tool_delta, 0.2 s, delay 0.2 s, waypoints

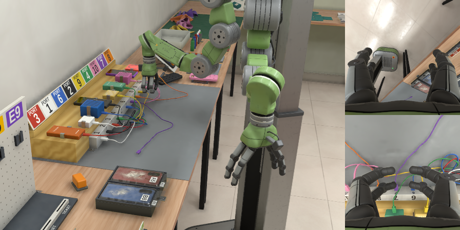R -83 791 2046, 5 100 1, -22 2 -98, 26, tips 18 -21 130, 18 21 131, -18 21 131, -18 -21 131. L 241 639 1066, 0 100 0, -93 0 -38, 126, tips 18 74 147, 18 -74 147, -18 -74 147, -18 74 147. Base. Camera 893, 1 41 91, 100 -3 0

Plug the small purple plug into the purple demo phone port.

R502499488500501500501i500500500m500501500r500500500 L499498499500500500500 B499500500
